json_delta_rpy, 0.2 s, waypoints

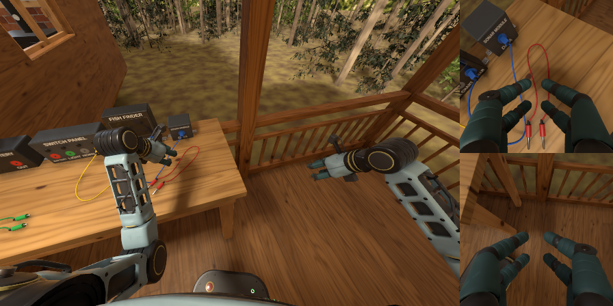R 479 -279 119, 44 24 -86, 47 -88 0, 20, tips 19 -18 131, 19 18 131, -19 18 131, -19 -18 131. L 498 269 130, 56 -11 -82, -45 -87 -20, 13, tips 19 14 131, 19 -15 131, -19 -15 131, -19 15 131. Base. Camera 131 5 566, 67 5 -74, 8 -100 0

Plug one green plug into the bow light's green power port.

{"right": {"position": {"x": -0.2, "y": 0.1, "z": 0.1}, "rotation": {"roll": -0.1, "pitch": 0.0, "yaw": 0.0}, "thumb": {"thumb_x": 0.0, "thumb_y": -0.5, "thumb_z": 0.6}, "index": {"index_x": 0.0, "index_y": -0.4, "index_z": 0.1}, "middle": {"middle_x": 0.0, "middle_y": -0.4, "middle_z": 0.1}, "ring": {"ring_x": 0.0, "ring_y": 0.3, "ring_z": 0.4}}, "left": {"position": {"x": -13.4, "y": 7.0, "z": -9.3}, "rotation": {"roll": -6.5, "pitch": 7.0, "yaw": -0.2}, "thumb": {"thumb_x": 0.0, "thumb_y": 0.1, "thumb_z": 0.0}, "index": {"index_x": 0.0, "index_y": 0.1, "index_z": 0.0}, "middle": {"middle_x": 0.0, "middle_y": -0.4, "middle_z": -0.3}, "ring": {"ring_x": 0.0, "ring_y": 0.3, "ring_z": -0.2}}, "base": {"forward": -0.1, "left": 0.0, "turn_left": 0.0}}
